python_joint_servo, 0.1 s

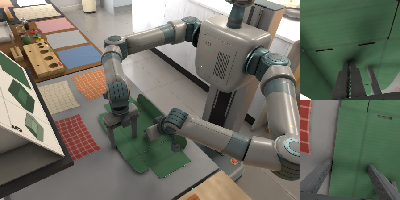R joints 88 11 -88 77 90 -92 -21, 651 10 795, -5 1 -100, -100 6 5, 90. L joints 84 42 -90 111 101 -55 -30, 552 51 799, -3 -59 -81, 100 -5 0, 4. Torso joints 550. Base. Camera 981 570 1549, -49 -60 -64, -79 61 4
right.servo_j([1.530, 0.187, -1.532, 1.341, 1.575, -1.605, -0.361])
right.gripper.move(0.090)
left.servo_j([1.464, 0.736, -1.580, 1.938, 1.759, -0.961, -0.519])
left.gripper.move(0.004)
torso.move(0.550)
base.move(0.000, 0.000, 0.000)

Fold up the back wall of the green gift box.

right.servo_j([1.529, 0.191, -1.531, 1.355, 1.576, -1.606, -0.351])
left.servo_j([1.453, 0.727, -1.594, 1.931, 1.737, -0.956, -0.514])
left.gripper.move(0.007)
torso.move(0.549)
